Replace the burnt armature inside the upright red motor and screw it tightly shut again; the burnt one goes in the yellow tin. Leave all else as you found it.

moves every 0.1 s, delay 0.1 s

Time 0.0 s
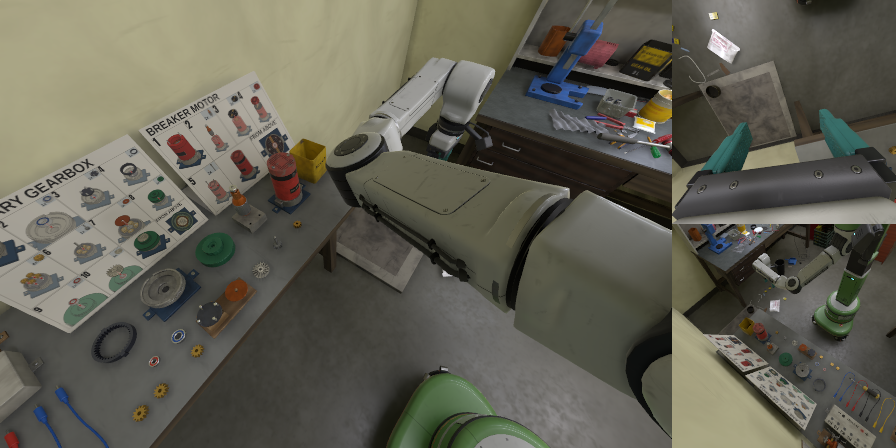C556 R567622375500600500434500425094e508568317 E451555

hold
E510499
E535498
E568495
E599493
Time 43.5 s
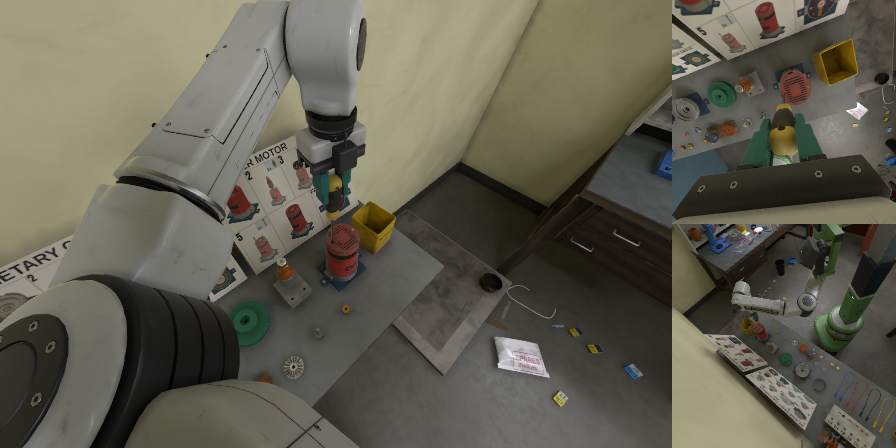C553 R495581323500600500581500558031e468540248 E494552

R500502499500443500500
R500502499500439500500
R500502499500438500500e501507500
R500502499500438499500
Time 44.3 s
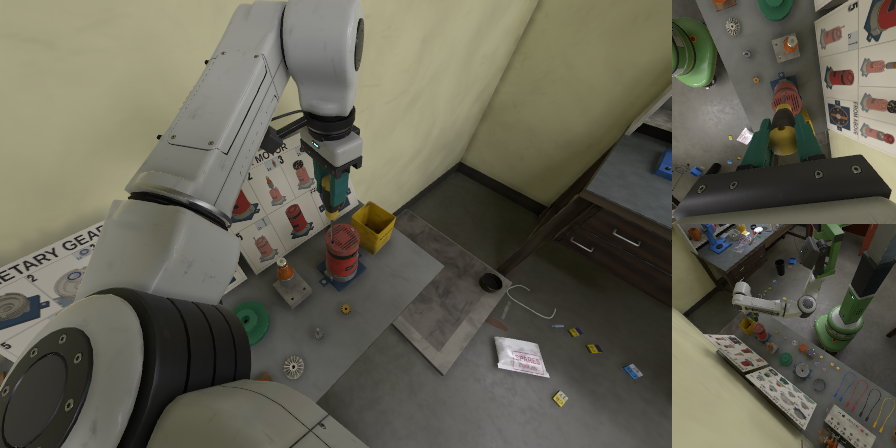C553 R495581323500600500431500572031e468544248 E494552

R501501499500438500500e503511501
R500501499500438499500
R500501500500438499500e503508502
R500501500500438499500
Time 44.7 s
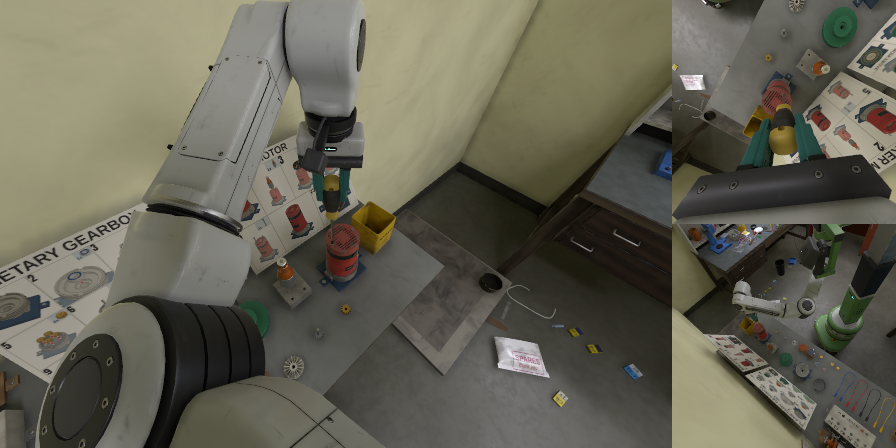C553 R495581323500600500402500480031e470549249 E494552

R501501500500438499500
R501501500500439500500e505511503
R501501500500441500500
R501501500500442499500e501504500
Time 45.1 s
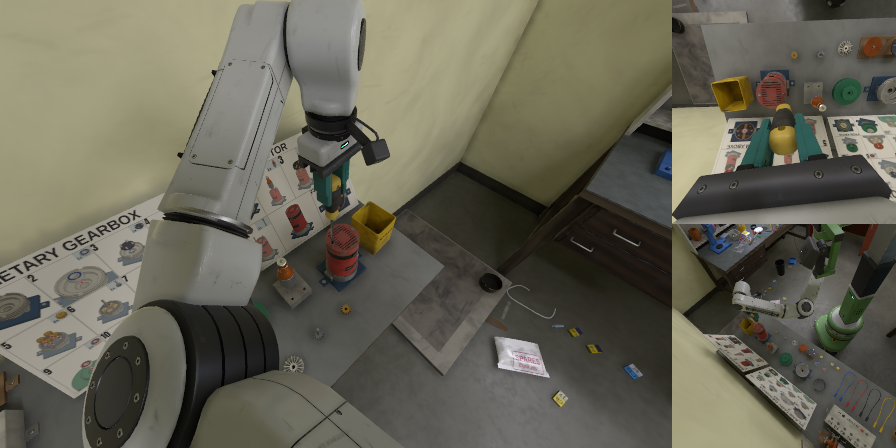C553 R495582323499600500445500417031e471552250 E494552

R500501501500443499500e497495498
R500501501500442499500e496492497
R500501501500441500500
R501501500500440500500e503508501
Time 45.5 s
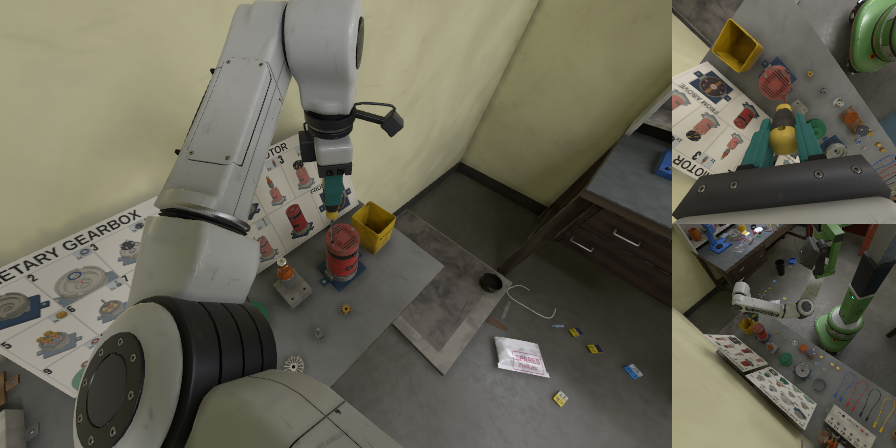C553 R495582323500600499536499407031e471551250 E494552

R500497500501455500500e501502501
R500491500501479500500e496490498
R500488500501510500500e490469496
R500492500500539500500e488462493
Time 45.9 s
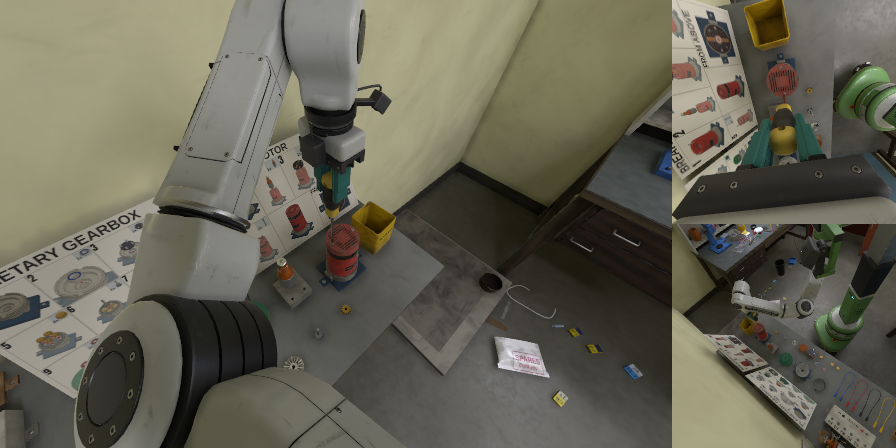C553 R496579323500600500568500427031e471550250 E494552

R500496499500555499500e492473494
R500498499500559499500e497491497
R500499499500559500500
R501499499500560500500
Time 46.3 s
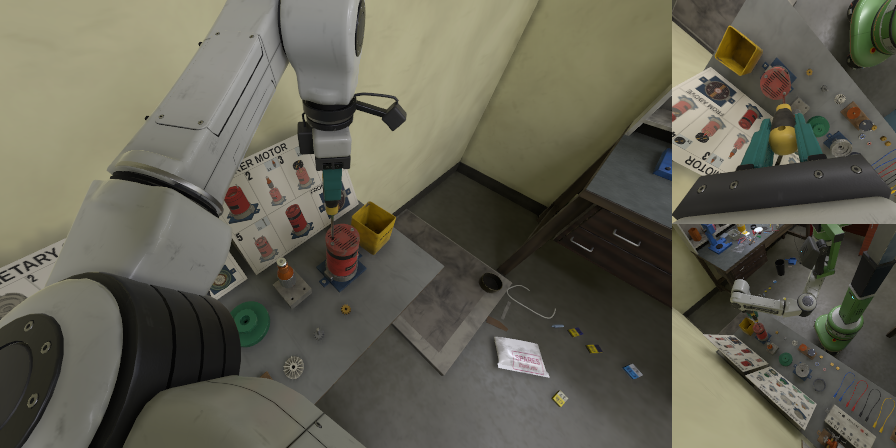C553 R495578323501600500498500400031e468540248 E494552

R501499499500560500500
R500499499500559500500
R500499500500559501500
R500499500500559501500e501503501
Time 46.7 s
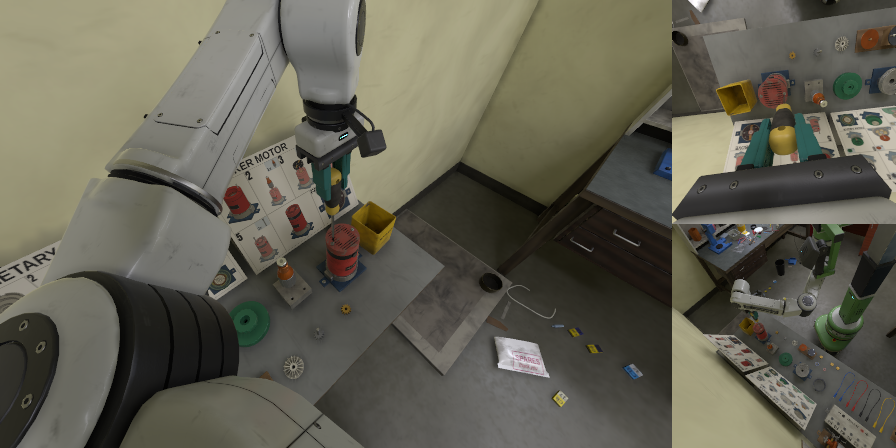C553 R496578323500600500422500437031e468540248 E494552

R500500500500558500500
R500500499500558500500
R499499499500558500500
R500499500500559500500
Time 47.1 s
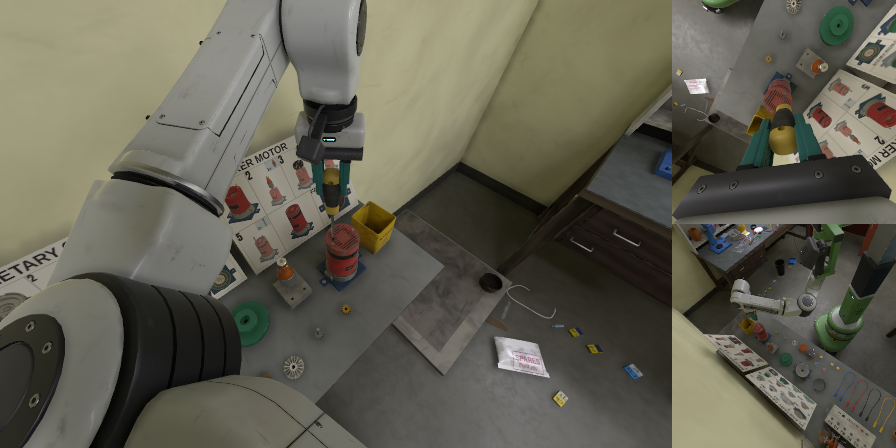C553 R495578323500600500404500528031e468540248 E494552

R500500500500559500500
R500499500500560500500
R500499500500560500500
R500499501500560500500e501503501
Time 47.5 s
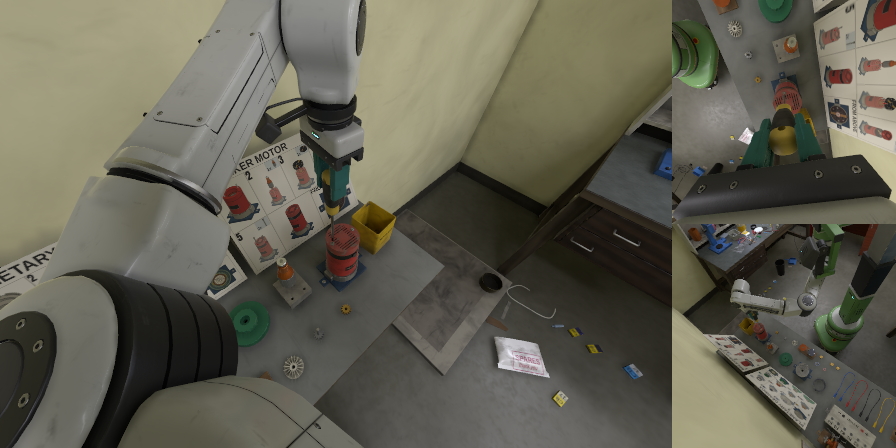C553 R495578323500600500450500586031e468539248 E494552

R500500501500559500500
R500500500500559500500
R500499500501558500500
R501499500500558500500
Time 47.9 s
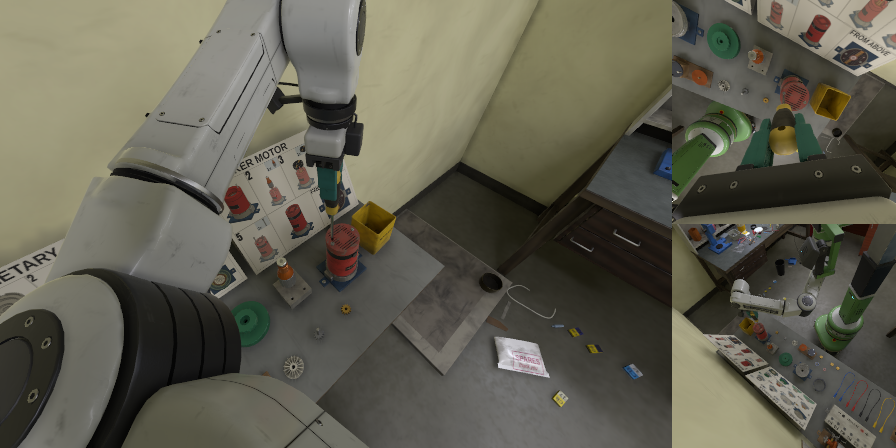C553 R495578323500600500543500590031e468539248 E494552

R501499500500557500500e501503501
R501499500500540500500
R500500500500517500500
hold
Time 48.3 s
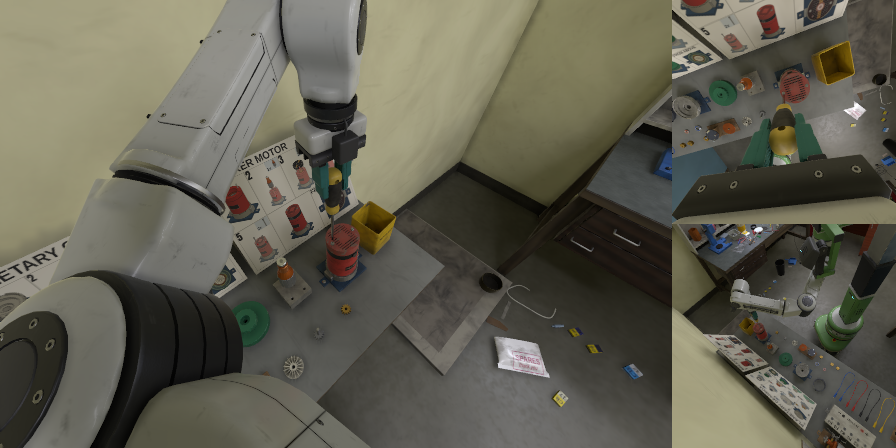C553 R496578323500600500584500554031e468540248 E494552

hold
R500507499e499500498
R500513499500496500500e498501496
R500511499500476499500e498499497
